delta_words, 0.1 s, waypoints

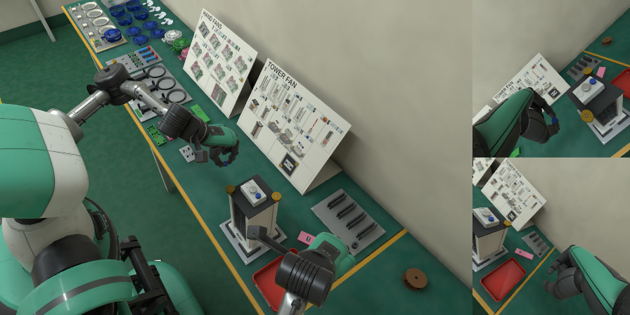R 135 653 231, 0 100 0, 67 0 74, 5, tips 15 33 125, 15 61 126, 7 43 74, -10 40 66, -21 39 60. L -54 701 534, -1 100 0, -90 0 -44, 3, tips 15 -33 124, 16 -57 126, 6 -44 68, -9 -40 60, -21 -40 54. Base. Camera 985, -3 79 61, 100 4 0

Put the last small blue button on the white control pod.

R right 0 tipaway 0t500500500i500500500m500500500l499500499 L right 46 up 27 near 47 ccw 5 close 3t501493498i501506498m500500500r500500500l501500500 B500500500
